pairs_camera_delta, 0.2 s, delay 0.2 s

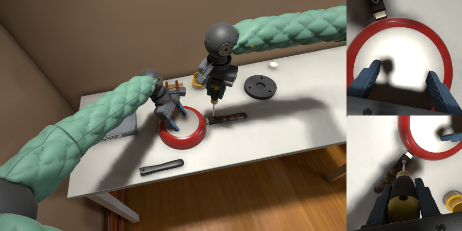R 147 -78 694, 10 58 81, -88 -33 34, 33. L 26 20 791, 50 63 59, -38 77 -51, 71. Base. Camera 716, -10 -58 -81

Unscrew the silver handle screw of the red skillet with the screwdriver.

R: position x=+1 y=+4 z=+6 rotation rx=-1.7 ry=-10.1 rz=-13.9 grip=-33 | L: position x=+0 y=+2 z=+3 rotation rx=+0.4 ry=+0.0 rz=+0.1 | base forward=+0 left=+0 turn_left=+0.0
